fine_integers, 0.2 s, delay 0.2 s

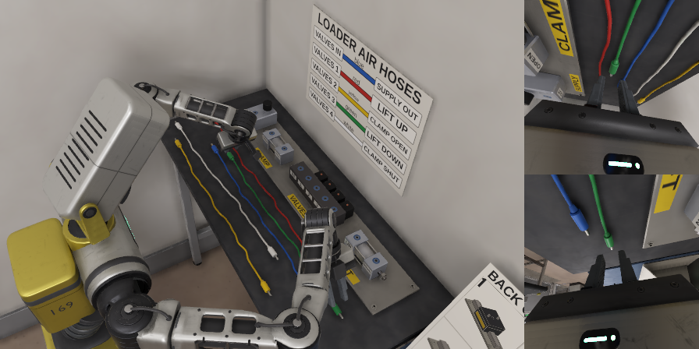R 491 -286 916, -1 -50 -87, 100 -3 0, 25. L 508 313 915, 1 50 -86, -100 3 0, 25. Base. Camera 64 -690 1947, 33 60 -73, 87 -49 -1
49147,-28577,91597,19570,19030,-5217,2503,50829,31277,91475,-18948,19511,5144,2503,0,0,0

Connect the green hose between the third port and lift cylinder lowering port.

49197,-28482,90874,19578,19039,-5203,2503,50801,31237,90881,-18964,19477,5112,2003,2,0,1
